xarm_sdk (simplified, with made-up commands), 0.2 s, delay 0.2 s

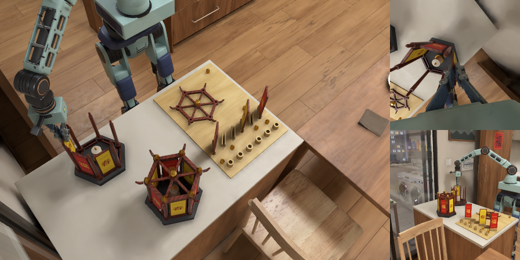R 348 -533 206, 0 0 -100, -54 -84 0, 6. Base. Camera 1043 -599 1190, -37 37 -85, 66 75 4
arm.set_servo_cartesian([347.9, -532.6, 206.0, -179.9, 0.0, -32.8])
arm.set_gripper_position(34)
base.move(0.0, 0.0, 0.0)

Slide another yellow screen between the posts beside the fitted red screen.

arm.set_servo_cartesian([351.8, -527.4, 206.3, -180.0, -0.1, -32.8])
arm.set_gripper_position(0)
base.move(0.0, -0.2, 0.0)
